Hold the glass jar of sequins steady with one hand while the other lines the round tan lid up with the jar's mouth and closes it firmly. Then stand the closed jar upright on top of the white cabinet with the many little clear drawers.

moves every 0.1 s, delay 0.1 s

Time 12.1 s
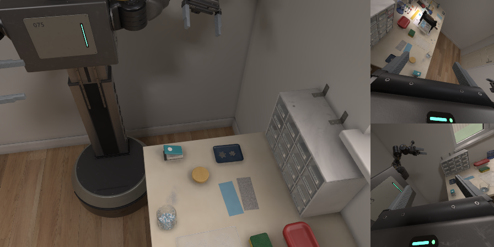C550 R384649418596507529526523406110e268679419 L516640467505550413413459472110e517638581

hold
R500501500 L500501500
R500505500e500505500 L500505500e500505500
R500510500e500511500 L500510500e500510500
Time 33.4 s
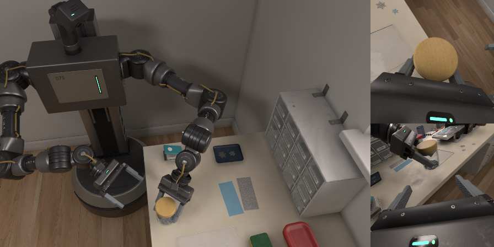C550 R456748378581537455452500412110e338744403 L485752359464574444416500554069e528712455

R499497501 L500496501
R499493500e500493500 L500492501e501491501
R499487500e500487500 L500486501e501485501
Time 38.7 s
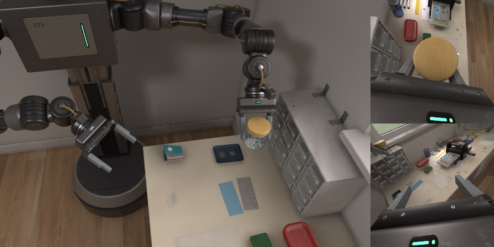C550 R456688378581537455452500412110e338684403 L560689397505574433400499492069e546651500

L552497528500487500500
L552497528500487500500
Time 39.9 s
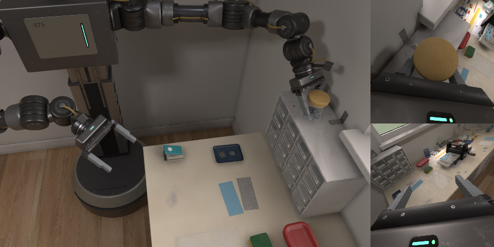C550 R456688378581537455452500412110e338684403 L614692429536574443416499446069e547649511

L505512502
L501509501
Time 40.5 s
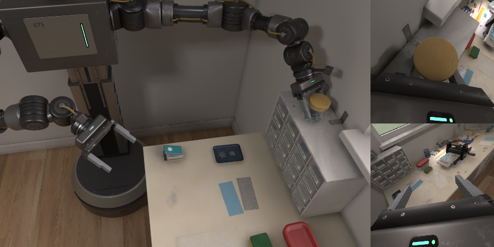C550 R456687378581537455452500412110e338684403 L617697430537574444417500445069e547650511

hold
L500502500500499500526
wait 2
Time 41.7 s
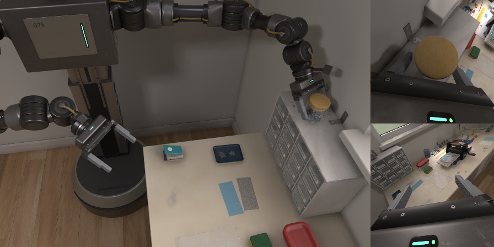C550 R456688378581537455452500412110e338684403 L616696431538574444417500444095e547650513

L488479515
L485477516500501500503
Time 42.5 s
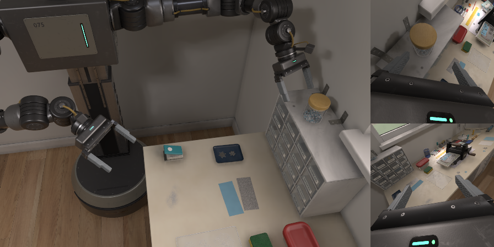C550 R456688378581537455452500412110e338684403 L598683440538574444417500444108e545647530

L474497502
L483498501
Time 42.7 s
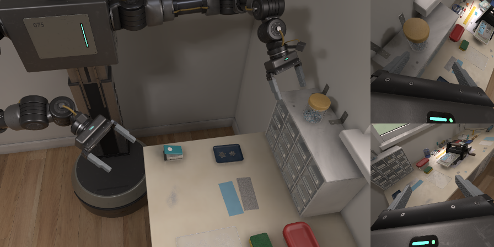C550 R456687378581537455452500412110e338684403 L591681440538574444417500444108e545647533

hold
hold
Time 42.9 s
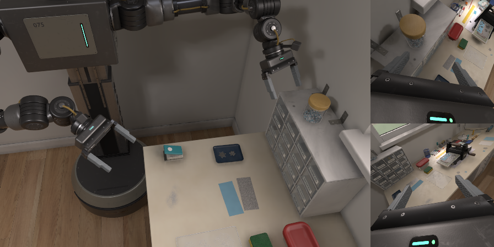C550 R456687378581537455452500412110e338684403 L589681440538574444417500444108e544647534

L500500500
hold
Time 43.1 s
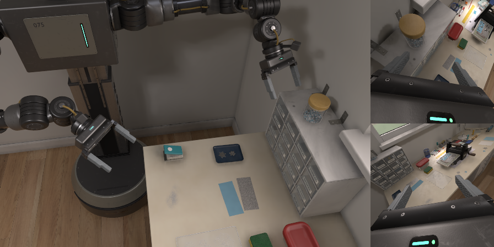C550 R456688378581537455452500412110e338684403 L589681440537574444417500444108e544647534

hold
hold
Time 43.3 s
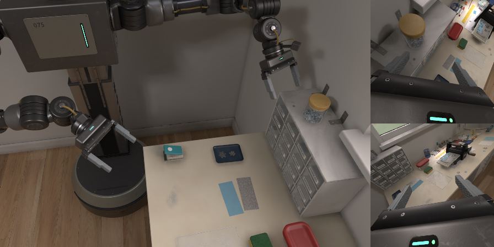C550 R456687378581537455452500412110e338684403 L589681440537574444417500444108e544647534

hold
hold
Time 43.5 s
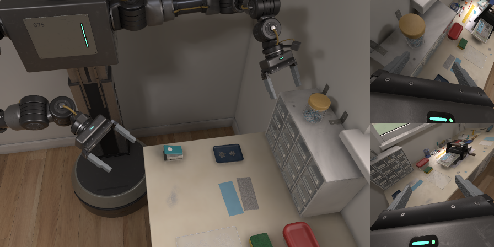C550 R456687378581537455452500412110e338684403 L589681440537574444417500445108e544647534

hold
hold
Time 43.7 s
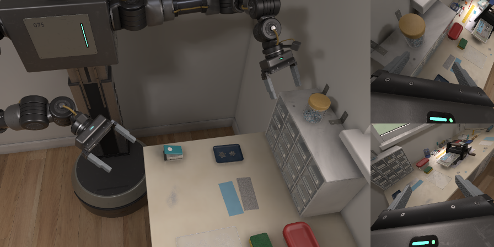C550 R456687378581537455452500412110e338684403 L589681440537574444417500444108e544647534

done
